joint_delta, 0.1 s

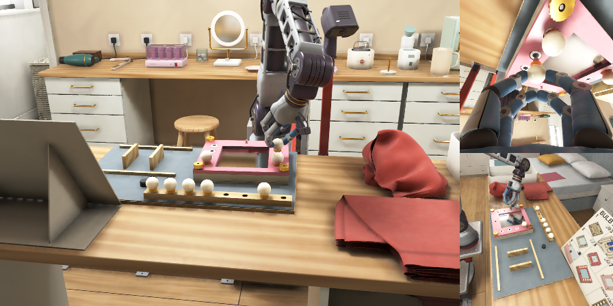R joints -14 11 109 -12 93 72, 654 33 911, -46 -33 -82, 57 -82 1, 24, tips 19 -19 147, 18 21 147, -18 7 143, -18 -6 142. Torso joints 180. Base. Camera 1786 86 1314, -92 -15 -37, -15 99 -2

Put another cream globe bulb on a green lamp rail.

R500500500500500500485t500513495i500483494m500497499r500503499 B500500500
